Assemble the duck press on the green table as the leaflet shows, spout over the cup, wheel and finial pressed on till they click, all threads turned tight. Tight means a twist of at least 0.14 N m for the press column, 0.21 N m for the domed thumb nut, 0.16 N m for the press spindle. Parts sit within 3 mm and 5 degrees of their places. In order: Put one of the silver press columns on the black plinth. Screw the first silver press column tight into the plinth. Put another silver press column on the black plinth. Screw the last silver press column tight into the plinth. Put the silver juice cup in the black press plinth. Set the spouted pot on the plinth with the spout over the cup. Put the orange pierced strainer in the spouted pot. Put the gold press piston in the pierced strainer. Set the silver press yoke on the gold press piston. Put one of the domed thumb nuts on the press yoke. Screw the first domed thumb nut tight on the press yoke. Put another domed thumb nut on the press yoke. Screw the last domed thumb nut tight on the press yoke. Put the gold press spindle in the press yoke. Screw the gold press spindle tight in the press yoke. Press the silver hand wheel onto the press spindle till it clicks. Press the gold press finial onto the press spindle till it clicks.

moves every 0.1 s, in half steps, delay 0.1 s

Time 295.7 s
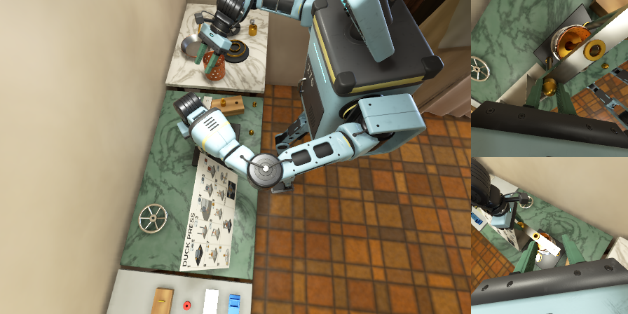C568 R468651402450574456434501575050e514642495 L464692350500600500595500531028e521643300

L500502502502612500500
L500502500500612500500
L500502500500614500500
L500502502500612500500
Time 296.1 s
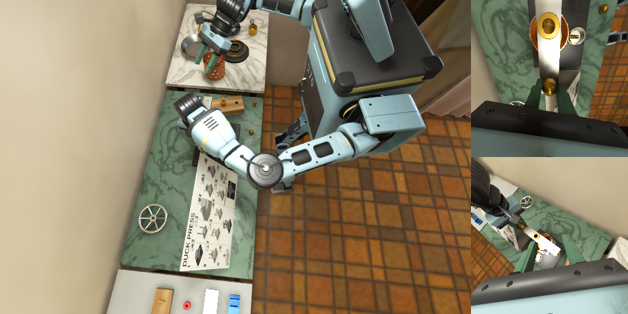C568 R468651402450574456434501575050e514642495 L463692350500600500586500449028e521642299

L500502500500612500500
L500502500500612498500
L500502500500614498500
L500502500500614500500
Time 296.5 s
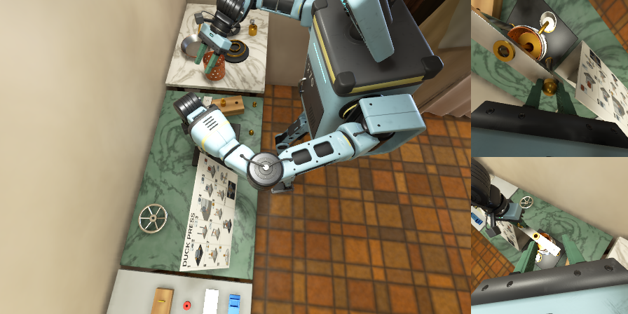C568 R468651402450574456434501575050e514642495 L463692350500600500528500404028e521641299

L500502500500612500500
L500502500500612500500
L500502500500584500500
L500502500500538500500
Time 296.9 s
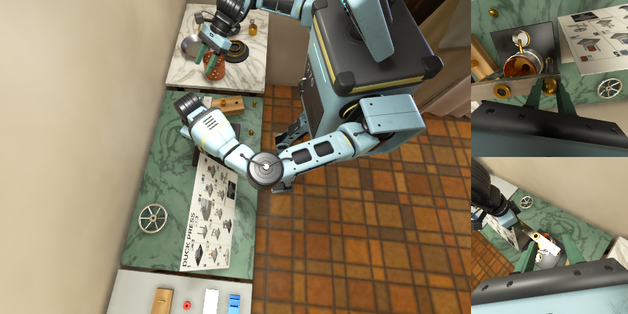C568 R468651402450574456434501575050e514642495 L463692350500600500448500414028e521641299

hold
hold
L500502500500498500512
hold
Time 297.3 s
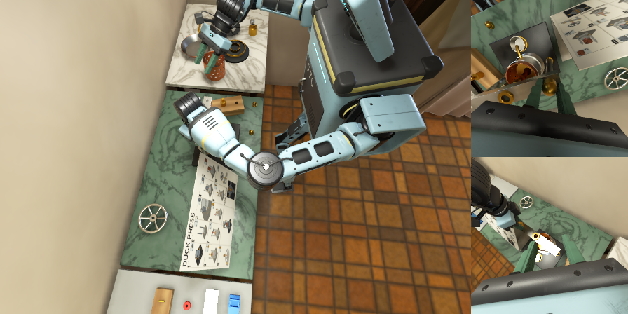C568 R468651402450574456434501575050e514642495 L463693350500600500441500419033e521641299

L500500500
hold
L500498500500490500500
L500500500500448500500
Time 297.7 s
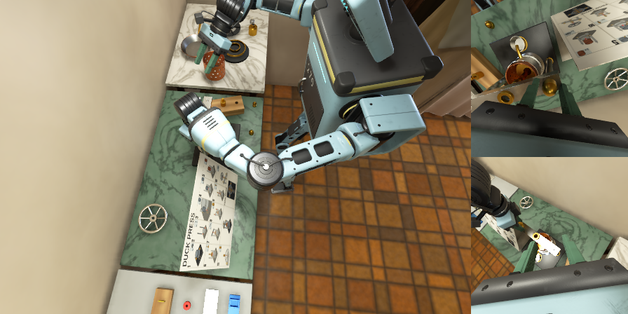C568 R468651402450574456434501575050e514642495 L463693350500600500444500417040e521641299

L498500500500406500500
L498500500500390500500
L500500500500388500500
L500502498500388500500
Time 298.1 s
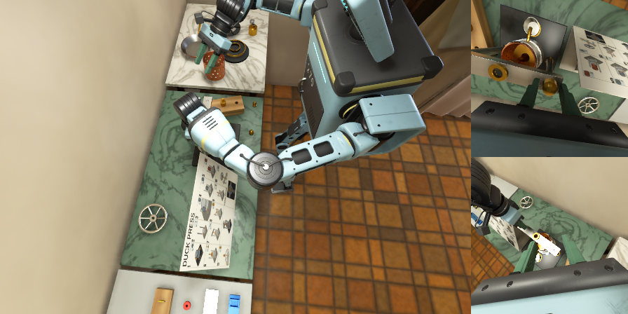C568 R468651402450574456434501575050e514642495 L463692350500600500517500401040e521641300

L500502498500388500500
L500500500500388500500
L500500500500388500500
L500500500500386500500
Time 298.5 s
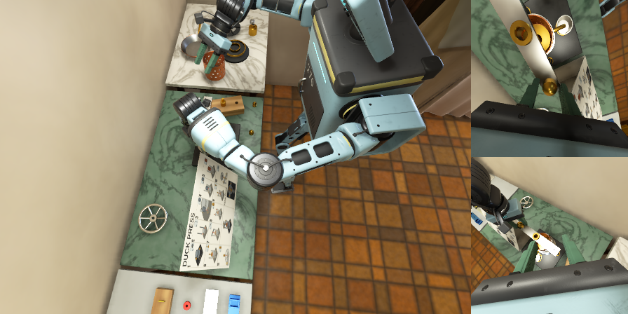C568 R468651402450574456434501575050e514642495 L463692350500600500579500439040e521642299

L500500500500386500500
L500500500500388500500
L500500500500388500500
L500500500500386500500
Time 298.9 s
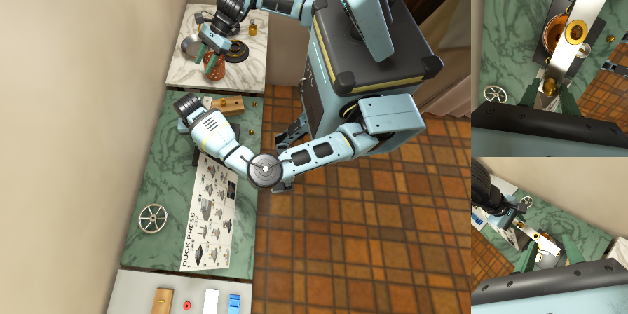C568 R468651402450574456434501575050e514642495 L463693350500600501598500520040e521643300

L500500500498386500500
L500500500498388500500
L502500502500388500500
L502502500500388500500
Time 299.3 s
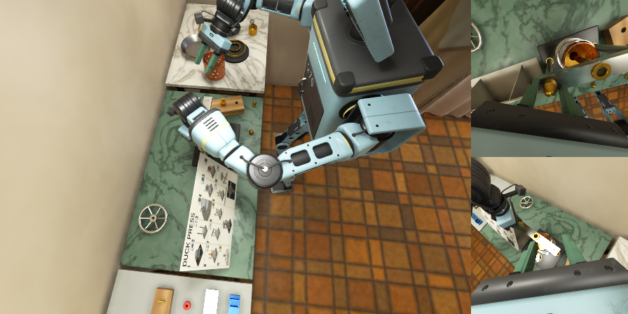C568 R468651402450574456434501575050e514642495 L463692350500600500549500587040e521644300

L500500500500388500500
L498500500500386500500
L500500500498388500500
L500500500498388500500
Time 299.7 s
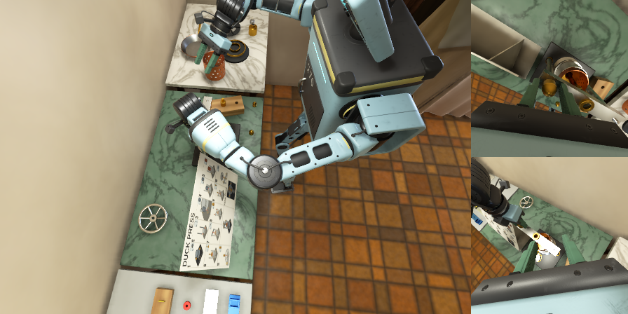C568 R468651402450574456434501575050e514642495 L463693350500600501467499594040e521645300

L500500500500388500500
L500500500500386500500
L500500500500386500500
L500500500500388500500
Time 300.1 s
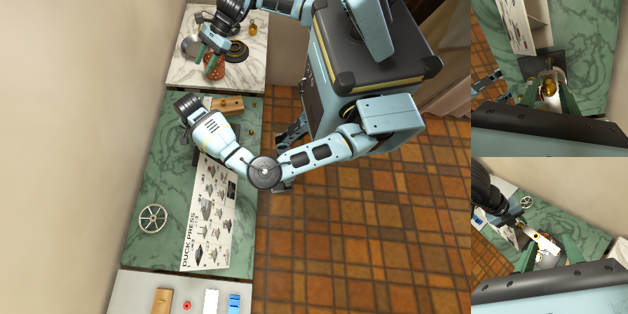C568 R468651402450574456434501575050e514642495 L463693350500600501407500537040e521647300

L500500500498388500500
L500500500498390500497e500500502
L500500502500424500500
L500500500500470500497
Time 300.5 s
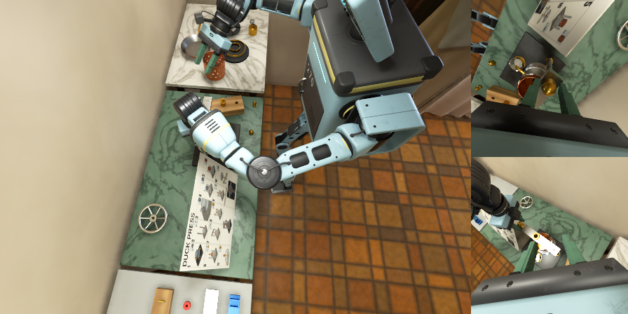C568 R468651402450574456434501575050e514642495 L463693350500600500409500458037e521648301

hold
L500500500500500500497
hold
L500500500500502500497
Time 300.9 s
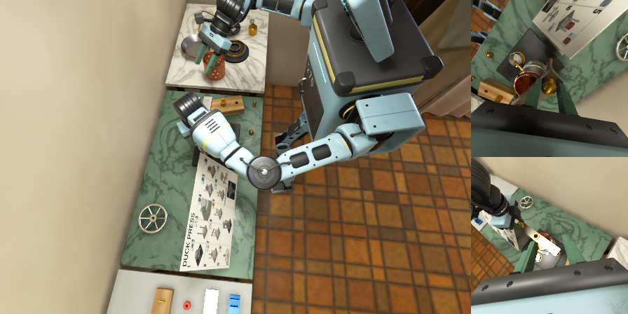C568 R468651402450574456434501575050e514642495 L463693350500600500412500452031e521648301

hold
L500500500500500500497
hold
L498500500500504500497
L498500500500540500500
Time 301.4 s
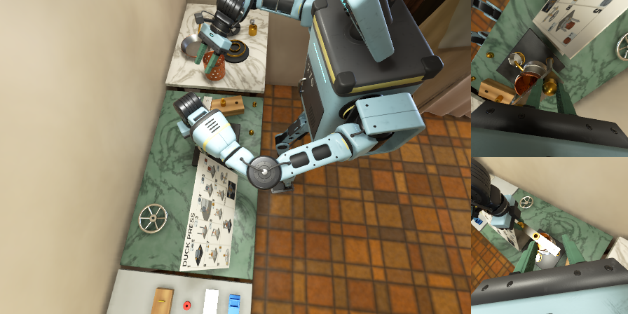C568 R468651402450574456434501575050e514642495 L463693350500600500412500453027e521648301

L500500500500586500500
L500500500500610500500
L498502500500614500500
L498502500500612500500
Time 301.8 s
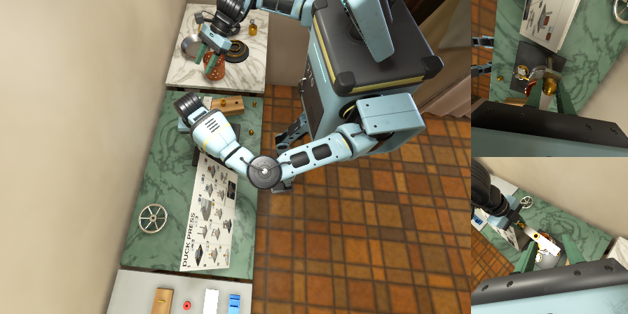C568 R468651402450574456434501575050e514642495 L463693350500600500401500516027e521646300

L498502498500612500500
L498502500500614500500
L498502500500614500500
L498502500500612500500
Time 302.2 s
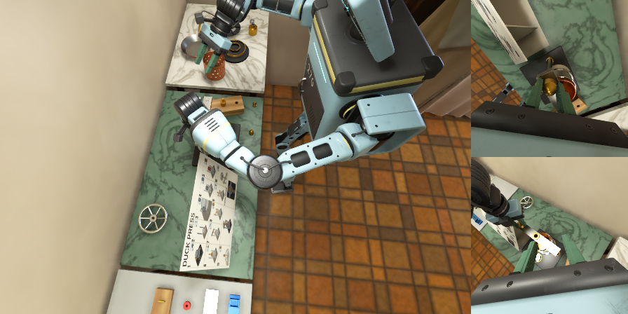C568 R469651402450574456434501575050e514642495 L464693350500600500438500579027e521645300

L498502500500612500500
L498502500500614498500
L498502500500612500500
L498502500502612500500
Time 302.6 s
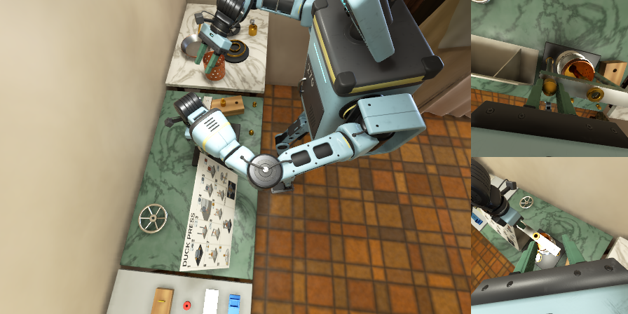C568 R469651402450574456434501575050e514642495 L464693350500600500519500598027e521644300

L498502500502614500500
L498502500500612500500
L498502500500612500500
L498502502500612500500
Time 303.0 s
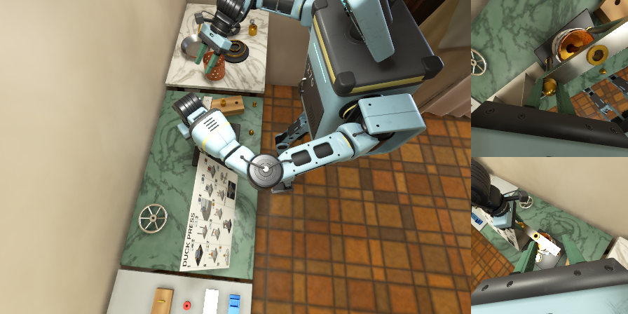C568 R469651402450574456434501575050e514642495 L463693350500600500591500541027e521643300

L498502502500612500500
L500502500500612500500
L500502500500614500500
L500502500500614498500
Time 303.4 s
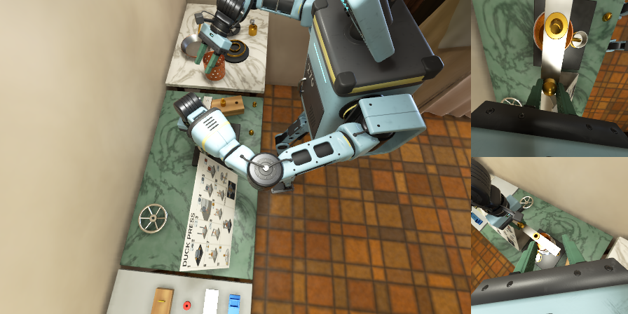C568 R469651402450574456434501575050e514642495 L463693350500600500595500468027e521642299

L500502500500612498500
L500502500500612500500
L500502500500612500500
L500502500500612500500
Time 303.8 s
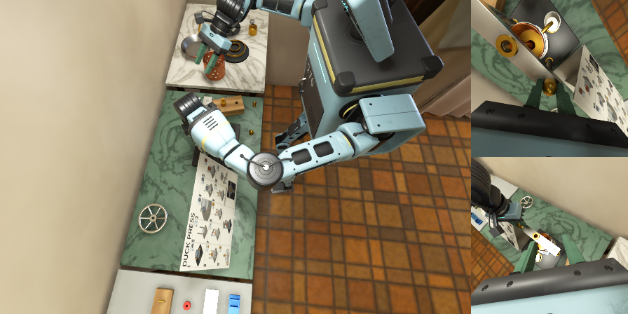C568 R468651402450574456434501575050e514642495 L463693350500600500538500408027e521641299

L500502500500612500500
L500502500500612498500
L500502500500584498500
L500502500500538500500
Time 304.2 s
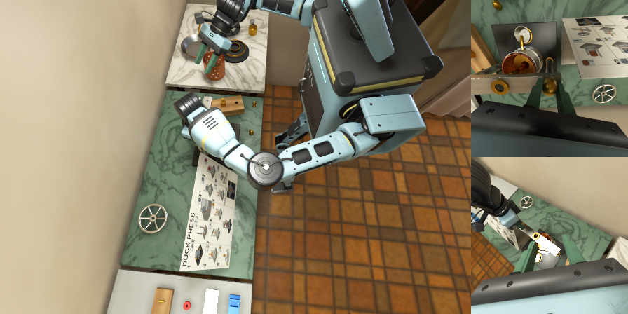C568 R468651402450574456434501575050e514642495 L463693350500600500449500414027e521641300

hold
hold
L500502500500498500513
hold
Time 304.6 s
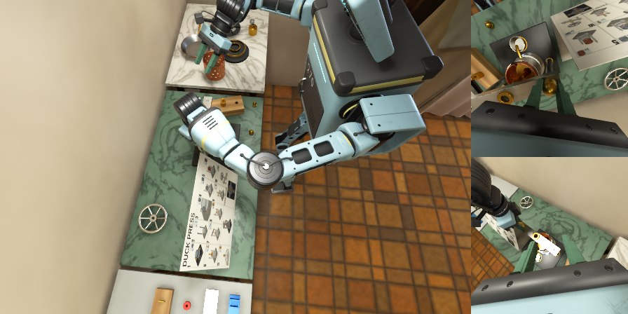C568 R468651402450574456434501575050e514642495 L463693350500600500441500419027e521641300

hold
hold
R500500500 L500498500500490500500
L500498500500446500500
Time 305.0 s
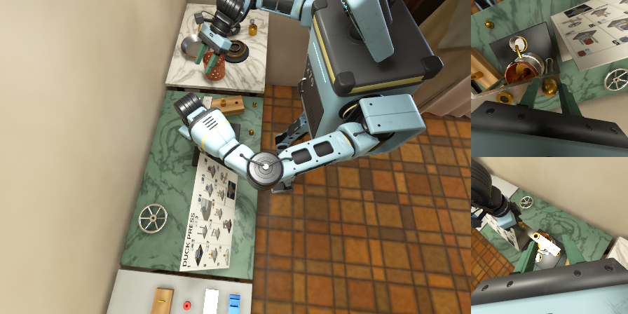C568 R468651402450574456434501575050e514642495 L463693350500600500442500418040e521641299

L498500500500404500500
L498500500500388500500
L500500500500384500500
L502500500500384500500
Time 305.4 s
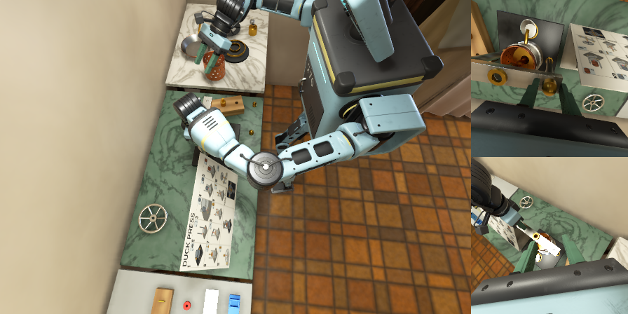C568 R468651402450574456434501575050e514642495 L463693350500600500508500400040e521641300

L500502500500384500500
L500502500500384500500
L500500500500384500500
L500500500498384500500
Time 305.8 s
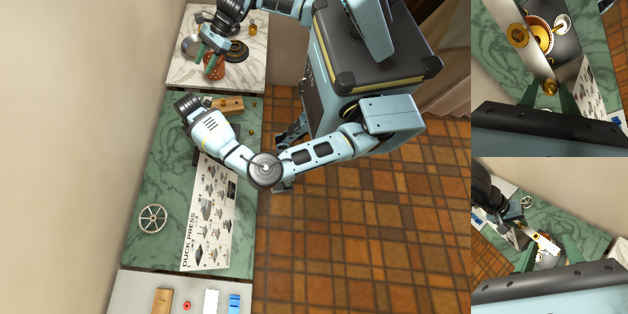C568 R468651402450574456434501575050e514642495 L463693350500600501582500443040e521642300

L500500500498386500500
L500500500500386500500
L500500500500384502500
L500500500500384502500
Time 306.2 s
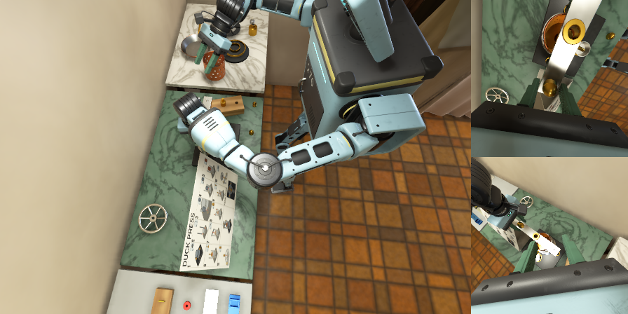C568 R468651402450574456434501575050e514642495 L463693350500600500596500527040e521643300

L500500500500384500500
L500500500500384500500
L500502500500384500500
L500500500500384500500
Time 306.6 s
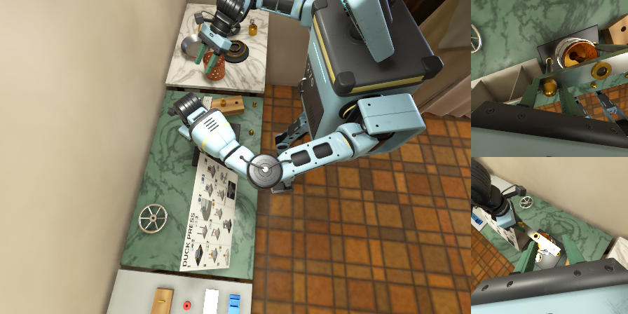C568 R468651402450574456434501575050e514642495 L463693350500600500550500586040e521644300

L500500500500384500500
L500500500500384500500
L500500500500396500497
L500500500500438500500
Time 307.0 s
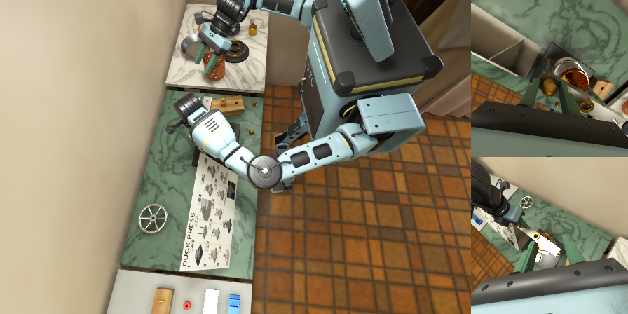C568 R468651402450574456434501575050e514642495 L463693350500600501456499590040e521646300

L500500500500480500497
hold
L500500500500500500497
hold
